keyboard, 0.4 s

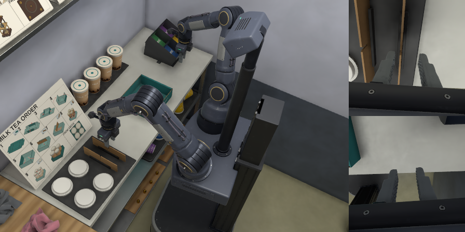R 164 1397 1550, 1 100 1, 42 -1 91, 27. L -171 1473 1034, 0 100 0, 50 0 86, 36. Base. Camera 1564, 7 77 63, 100 -9 0

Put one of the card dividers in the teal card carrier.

L> a6 f34 s9 x12
